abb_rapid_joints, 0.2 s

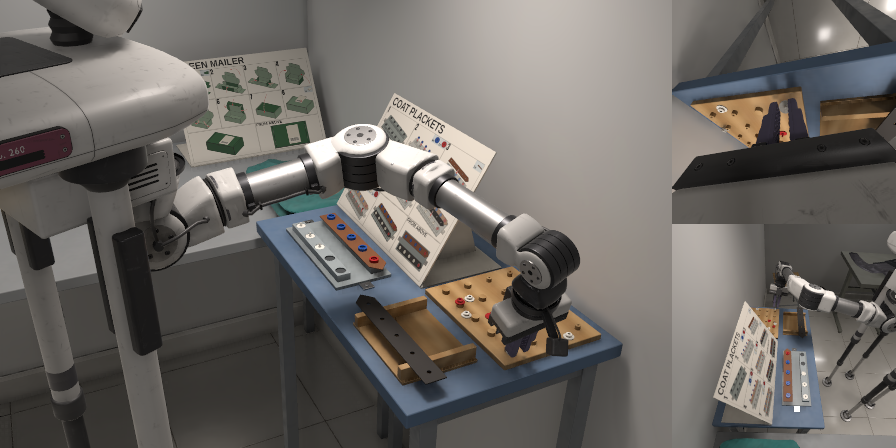R joints 20 102 101 81 90 99 13, 605 -452 42, 27 26 -93, -91 38 -16, 13. Torso joints 597. Camera -254 -898 741, 63 63 -46, 70 -71 -1
MoveAbsJ [19.6,101.7,100.7,80.7,90.1,99.1,12.9], vmax, fine, tool0;
g_MoveTo 12.8;
Set_torso [597.4];

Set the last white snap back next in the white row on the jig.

MoveAbsJ [19.2,101.2,101.2,81.0,90.6,98.5,12.9], vmax, fine, tool0;
